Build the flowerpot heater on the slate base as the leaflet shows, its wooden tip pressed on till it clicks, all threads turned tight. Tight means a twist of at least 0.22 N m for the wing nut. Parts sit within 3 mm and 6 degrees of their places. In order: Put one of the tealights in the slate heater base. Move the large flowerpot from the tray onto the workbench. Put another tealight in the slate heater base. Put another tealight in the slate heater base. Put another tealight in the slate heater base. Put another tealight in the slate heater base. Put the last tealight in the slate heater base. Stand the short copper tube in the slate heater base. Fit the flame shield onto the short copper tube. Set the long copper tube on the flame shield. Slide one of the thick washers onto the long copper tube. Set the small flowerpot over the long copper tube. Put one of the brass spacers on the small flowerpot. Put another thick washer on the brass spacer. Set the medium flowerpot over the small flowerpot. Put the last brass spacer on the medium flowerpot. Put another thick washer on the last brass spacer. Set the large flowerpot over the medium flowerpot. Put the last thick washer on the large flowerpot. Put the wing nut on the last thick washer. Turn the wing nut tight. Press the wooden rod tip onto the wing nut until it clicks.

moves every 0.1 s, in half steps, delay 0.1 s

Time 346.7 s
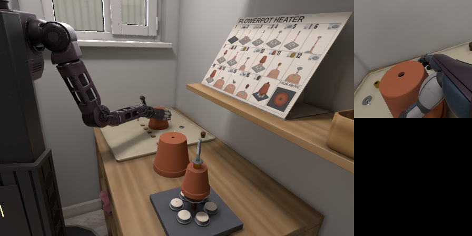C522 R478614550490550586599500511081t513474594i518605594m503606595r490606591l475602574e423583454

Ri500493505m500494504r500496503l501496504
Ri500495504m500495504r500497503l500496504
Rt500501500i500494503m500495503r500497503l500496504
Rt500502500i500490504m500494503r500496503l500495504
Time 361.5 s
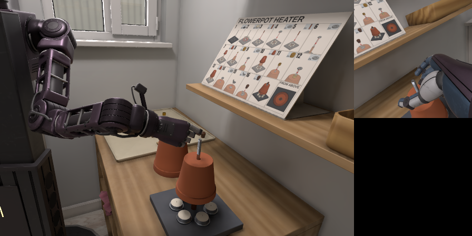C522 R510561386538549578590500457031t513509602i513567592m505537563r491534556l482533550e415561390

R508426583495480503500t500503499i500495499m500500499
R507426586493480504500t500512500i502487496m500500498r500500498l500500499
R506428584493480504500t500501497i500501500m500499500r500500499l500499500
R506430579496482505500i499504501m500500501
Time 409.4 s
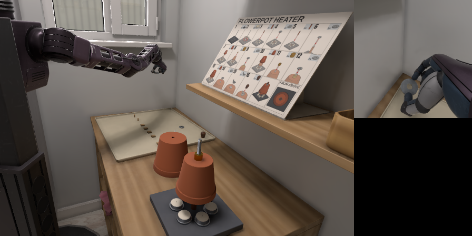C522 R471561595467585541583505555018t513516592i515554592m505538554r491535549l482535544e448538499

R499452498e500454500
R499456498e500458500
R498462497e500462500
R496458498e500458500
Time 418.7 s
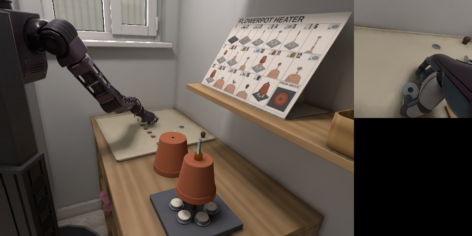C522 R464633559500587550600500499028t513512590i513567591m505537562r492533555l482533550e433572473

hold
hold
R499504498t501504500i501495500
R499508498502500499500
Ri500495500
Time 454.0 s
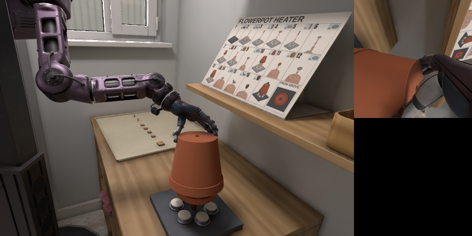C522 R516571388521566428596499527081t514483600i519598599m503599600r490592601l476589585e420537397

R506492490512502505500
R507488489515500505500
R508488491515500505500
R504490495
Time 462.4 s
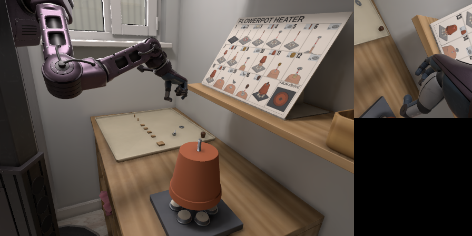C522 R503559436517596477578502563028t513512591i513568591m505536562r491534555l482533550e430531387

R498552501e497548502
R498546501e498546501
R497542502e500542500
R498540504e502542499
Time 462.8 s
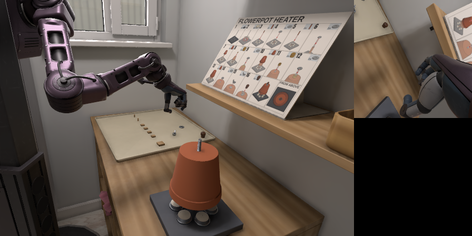C522 R503570435517596477578502563028t513512591i513568591m505536562r491534555l482533550e430540387

R499542503e503542501
R499540503e503542501
R498540504e500542500
R497540502e500542500
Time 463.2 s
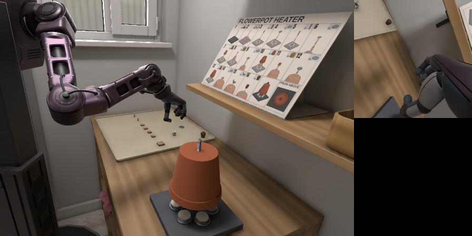C522 R503579436517596477578502563028t513512591i513568591m505536562r491534555l482533550e430549387

R498540501e502542499
R498542501e502542499
R499544503e501544502
R498542504e501544502
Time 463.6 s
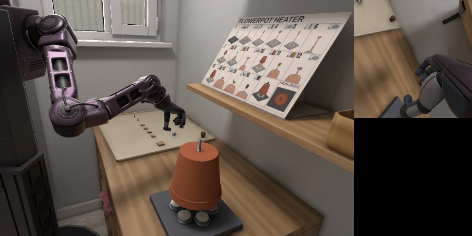C522 R503588436517596477578502563028t513512591i513568591m505536562r491534555l482533550e430558387

R497542502e500542500
R498540501e502540499
R498540501e502542499
R499542503e501544502
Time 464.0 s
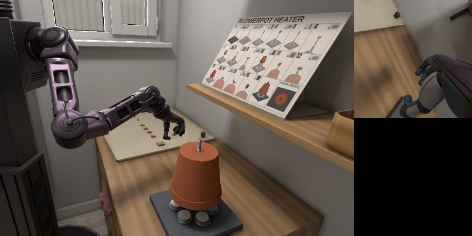C522 R503597436517596477578502563028t513512591i513568591m505536562r491534555l482533550e430567387

R498540504e501542502
R498540504e500540500
R498540501e500540500
R498536501e502540499
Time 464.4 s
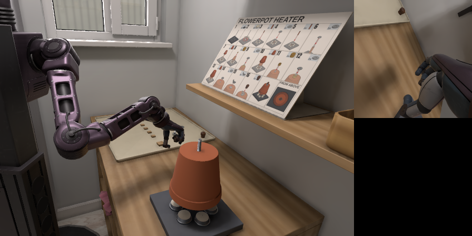C522 R503606436517596477578502563028t513512591i513568591m505536562r491534555l482533550e430576387

R498540501e502542499
R499542503e502542499
R499536503e502540499
R498526501e506536499
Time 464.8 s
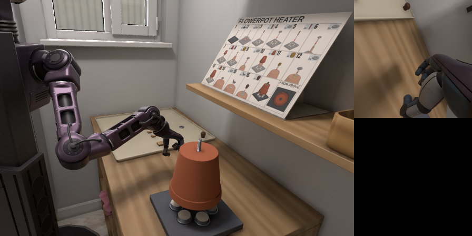C522 R503614436517596477578502563028t513512591i513568591m505536562r491534555l482533550e430585387

R498518501e503526498
hold
hold
hold
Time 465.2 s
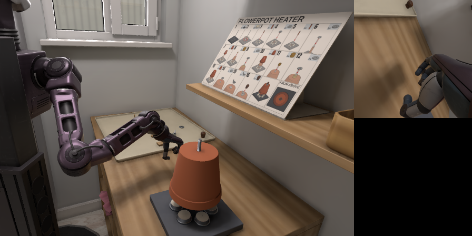C522 R503617436517596477578502563028t513511591i513568591m505536562r491534555l482533550e431590387

hold
R497500523506504503500e513496502
R494500547512508505500e529490507
R494500575517512509500e544490516
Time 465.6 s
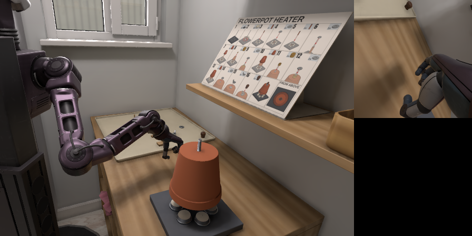C522 R503617438515597479579501561028t513511591i513568591m505536562r491534555l482533550e431590387

R494500595523516512500e554494529
R495500609526518513500e562490536
R494500611528518512500e566482536
R499500611528516512500e564484544
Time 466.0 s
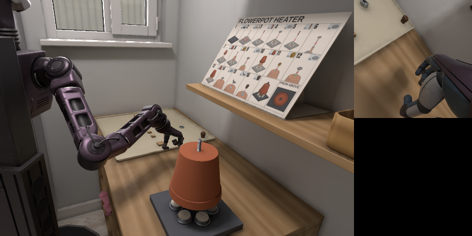C522 R502618459506600494586498552028t513511591i513568591m505536562r491534555l482533550e442588392

R502502609526514513500e562486552
R508502611525510511500e553498564
R512504610522506510500e542510575
R516504613522506510500e533516582
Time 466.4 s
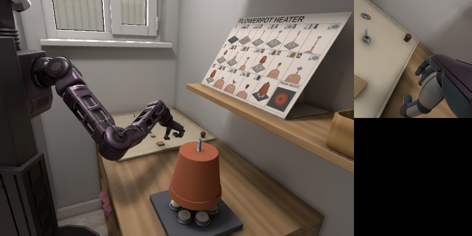C522 R503618482497599512590498543028t513511591i513568591m505536562r491534555l482533550e455585403

R517504610522506510500e527514584
R518506609522506510500
R518506609521506509500
R519506611523506508500
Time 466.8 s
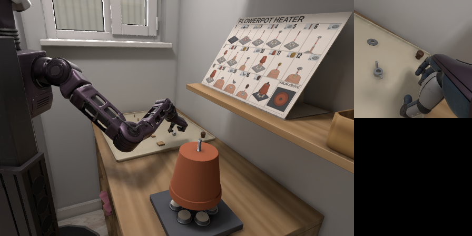C522 R507620506490596526592499539028t513511591i513568591m505536562r491534556l482533550e461588421

R517506610523504508500
R516504606521504509500
R516504601521506509500
R513504580517504506500
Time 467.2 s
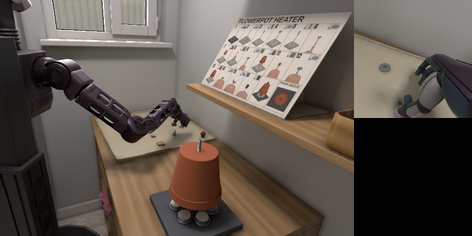C522 R511621529485590540594500535028t513511591i513568591m505536562r491534556l482533550e463589440

R507504556511502503500
R500502528505502502500
hold
R498498501502500499500
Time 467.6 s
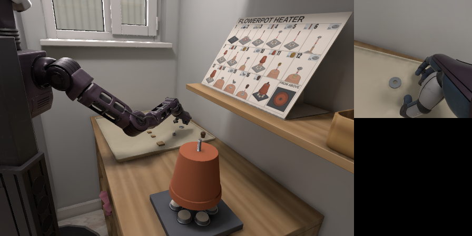C522 R512622539483587547594501533028t513511591i513568591m505536562r491534556l482533550e461589453

hold
hold
R500506512
R502516524
R505526541
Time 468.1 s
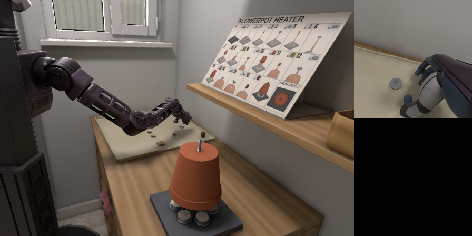C522 R512622541483586547594500534028t513511591i513568591m505536562r491534556l482533550e461589454

R507532549
R507532544
R505528534
R501526518
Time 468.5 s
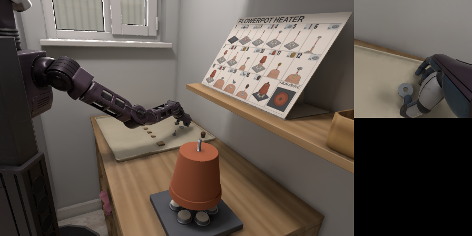C522 R514629550483587547594500534028t513511591i513568591m505536562r491534556l482533550e459586466

R498524505
R497514499
R496504498
hold
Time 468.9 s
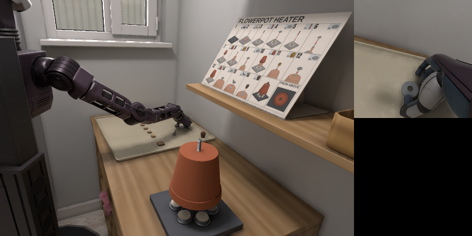C522 R514633552483587547594500534028t513511591i513568591m505536562r491534556l482533550e457585471

hold
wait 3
R498496497
hold
hold
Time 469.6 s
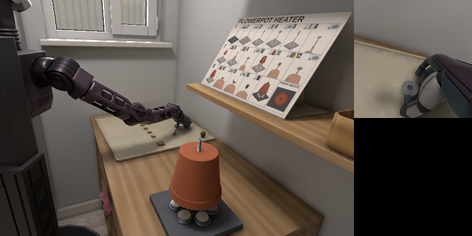C522 R514633551483587547594500534028t513511591i513568591m505536562r491534556l482533550e457585470

hold
R498504501500502500500t501505500i501495500
R497510502
Ri501495500
Rt500502500i500495500
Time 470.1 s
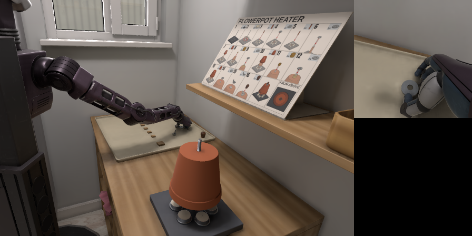C522 R514634552483586547594500533023t514515591i514564591m505536562r491534556l482533550e457585471

Ri500495500
Rt500501500i500495500
Rt500496500i501495500
Ri501495500
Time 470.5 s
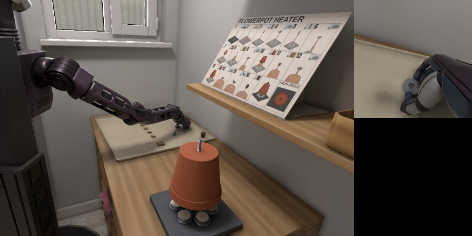C522 R514635552483587547594500533018t514517591i514558591m505536562r491534556l482533550e457585471

Ri500495500
Ri500495500
Ri501495500
Ri501495500
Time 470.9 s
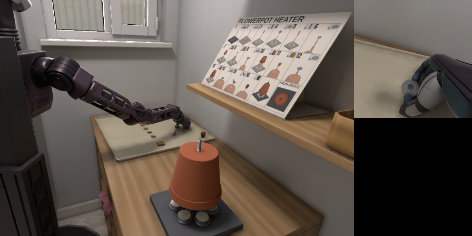C522 R514635552483587547594500533019t514513591i515552592m505536562r491534556l482533550e457585471

Rt500503499i500499499
Rt500506499i500498498m500500498r500501498l500500499
Rt500506499i501497497m500500497r500500497l501500498
Ri501494497
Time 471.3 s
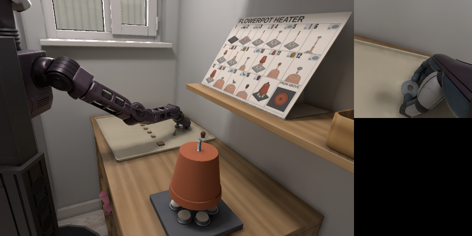C522 R514635552483587547594500533017t514514591i515552592m505536562r491534555l482533550e457585471

Rt499502499m500500497r500500498l501500498
Rr500500498l500500498
R497498499m500500497r500500498l500500498
R497482499r500500498l500500498
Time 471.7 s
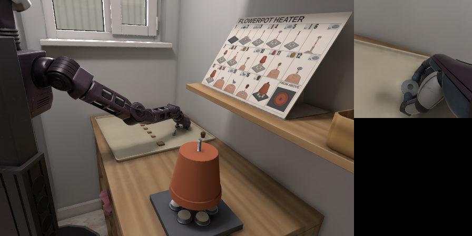C522 R514635552483587547594500533017t514516591i515553592m505536558r492534552l482533547e457585471

R497464495m500500498r500501498l500501498
R496456472502506499500m500501498
R494460446502512499500t499503498
R496470420500518500500t499504498r500501499l500501499
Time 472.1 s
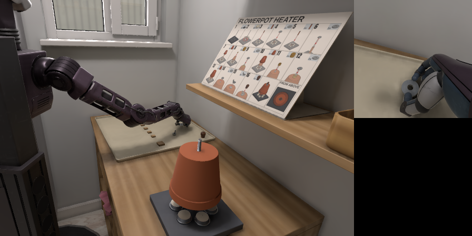C522 R514629550484587548595500531017t514515591i515552592m505537555r492534550l482534545e458587466

R495478402500520500500t499505498i501492497m500500499
R494484396500522500500t500506498i502491496r500501498l500501499
R494486393500522500500t500506497i502490495m500500499
R495486395500524500500t500507497i502489494l500500499e488516410
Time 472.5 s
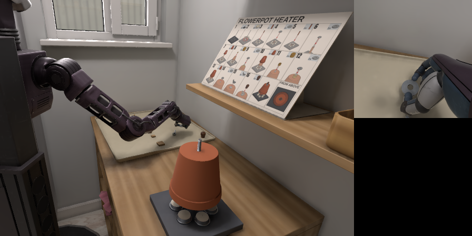C522 R514624531492586550598499518016t514516592i515553593m505537554r492535548l482535544e458594447

R495486395500524500500m500501499
R495486395500524500500
R495486395498524501500
R496486396498522501500
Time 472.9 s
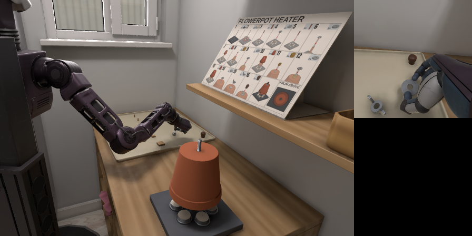C522 R513621508501586551600499500016t514517593i515553593m505538553r492536547l481535543e454597429

R495486395500524500500
R495486395500524500500e465502435
R497486394500524500500
R497488394498524501500
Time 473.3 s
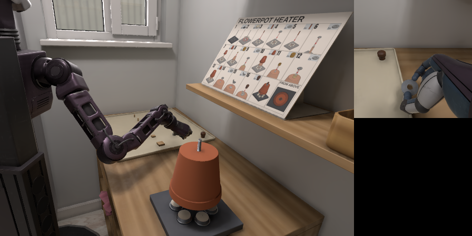C522 R513618486509586550599499483016t515517593i515553593m505538553r492536547l481535543e447599415

R496488396498524501500
R496488396500524500500e461494448
R498488395500524500500
R496486396500524500500t498506495
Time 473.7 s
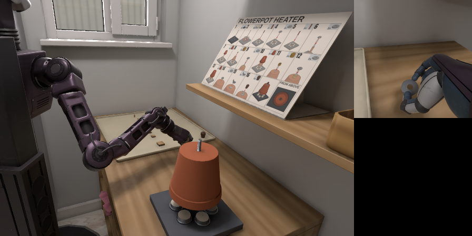C522 R513615464518586547594499467016t515517593i515553593m505538553r492536547l481535543e439598403

R496486399500524500500
R498486403500522500500
R497488410498520501500t498505496i502490495r500501499e470484464
R496490429498516501500t498504497i502491496e477486472
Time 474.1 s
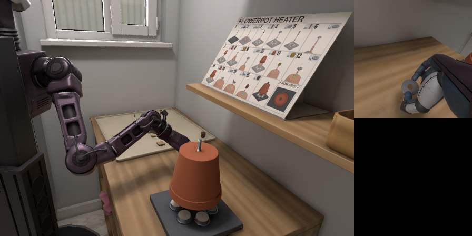C522 R513612442525586544587499451016t514517592i514554593m505538553r492536547l481535543e430597394

R497492451500512500500t498501497i501493497e485492481
R498496476m500499501r500500501e493496492
R499498494l501500501
R498500501497502499500
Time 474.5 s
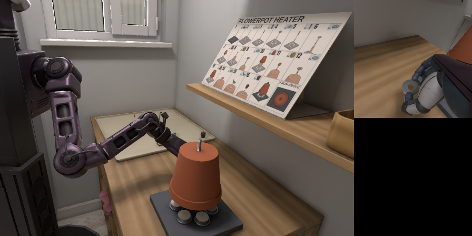C522 R513610430529586542583500444017t512516591i514554593m505538553r492536547l481535543e426595390

R499500503
hold
hold
Rt501502499m500500501r500499501
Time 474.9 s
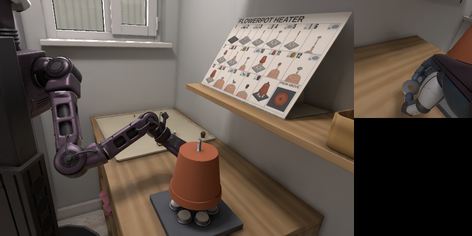C522 R513611430529587541582499443017t512516591i514553593m505537554r492536548l482535544e426595390

hold
R498500504
R498500505
hold
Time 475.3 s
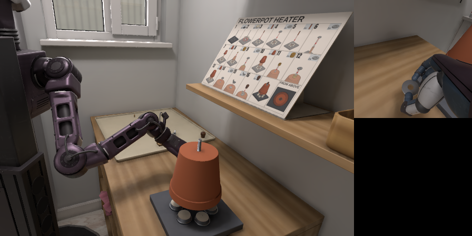C522 R513611430529587541582499443017t513516591i515553593m505537555r492535549l482535544e426595390

hold
hold
R498496501
R498488501e499488498
R497476502e499476498
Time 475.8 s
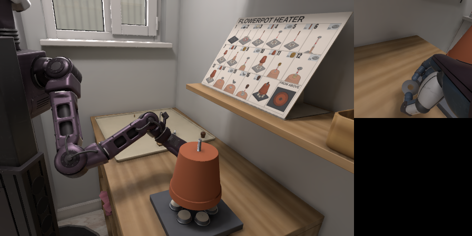C522 R513610431529587541582499443017t513516591i515553593m505537555r492535549l482535544e427595390

R497464502e500464500
R498456501e502458499
R499446503e504454500
R499446503e504454500
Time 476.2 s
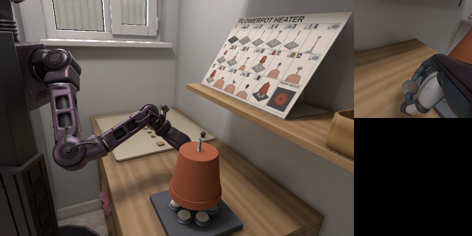C522 R513602430529587541582499443017t513516591i515553593m505537555r492535549l482535544e427588390

R499450503e502454499
R498452501t499502499i501493496e502454499
R497456502e500456500
R498458504e500458500
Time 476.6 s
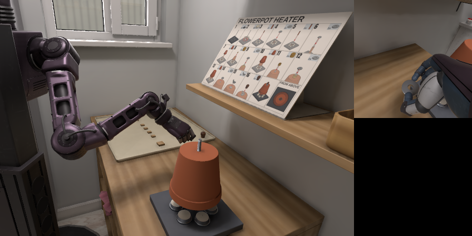C522 R513592431529587541582499443017t513516591i515553592m505537555r492535549l482535544e427578390

R499456503e500458500
R499454503e500456500
R498456501e500456500
R497456502e500456500
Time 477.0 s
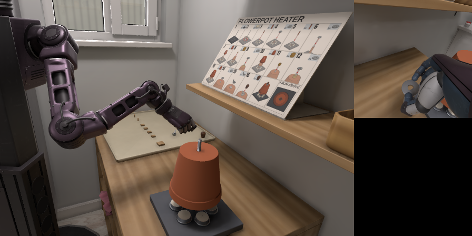C522 R513583431529586541582499443017t513515591i515553592m505537555r492535549l482535544e427569390

R497454502e502456499
R499456503e502458499
R499460503e501460502
R499458503e500458500
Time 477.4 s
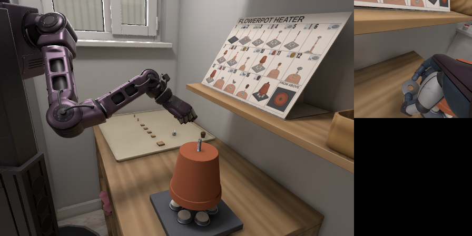C522 R513574431529586541582499443017t513515591i515553592m505537555r492535549l482535544e427560390

R497456502e500458500
R497458502e500458500
R498466501e497460502
R499476503e497468502
